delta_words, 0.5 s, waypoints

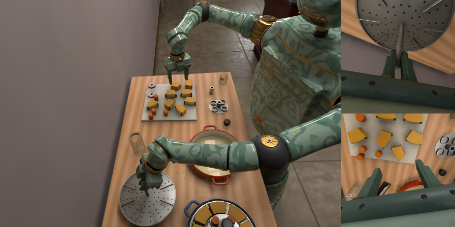R -6 639 789, 0 100 0, 95 0 33, 69. L -150 720 304, -42 90 -12, 28 0 -96, 11. Base. Camera 867, -5 75 67, 100 7 0

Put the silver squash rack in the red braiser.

R right 0 L right 1 up 20 away 1 tipaway 0 close 6 B500500500
